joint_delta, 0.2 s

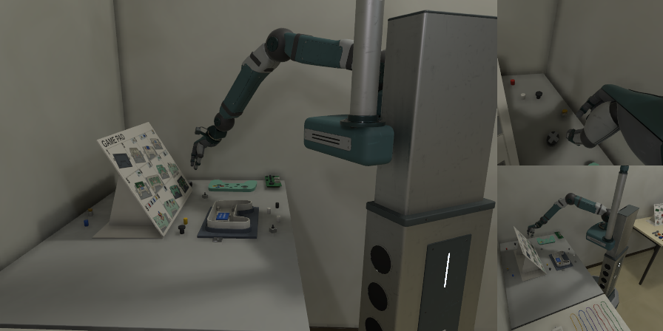R joints -26 68 72 -5 29, 710 346 862, 4 34 -94, 100 5 7, 16, tips 15 25 124, 15 68 125, 7 44 74. Torso joints 717. Base. Camera -634 663 1178, 90 -37 -23, -38 -92 -1

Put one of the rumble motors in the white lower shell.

R500497505496500499t500499500i500500500m500500500 B530500518
